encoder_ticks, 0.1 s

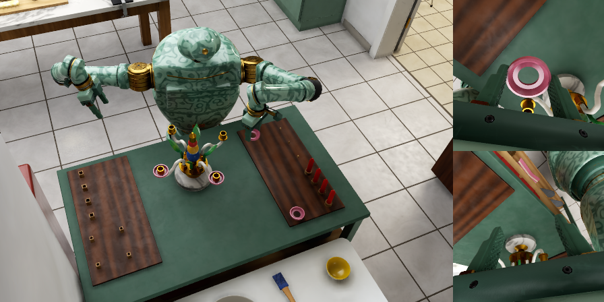R joints 119 100 -55 123 -110 152 82, 299 -391 241, 8 33 -94, -97 25 0, 70. L joints 127 39 -77 103 -124 143 59, 482 177 231, 0 0 -100, 71 -71 0, 54. Torso joints 177. Base. Camera 1566 -136 1509, -61 12 -78, 14 99 4
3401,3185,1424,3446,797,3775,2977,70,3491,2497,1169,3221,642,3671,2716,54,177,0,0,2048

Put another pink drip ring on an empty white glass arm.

3401,3186,1424,3445,798,3774,2977,70,3497,2415,1200,3218,668,3672,2745,44,177,0,0,2048
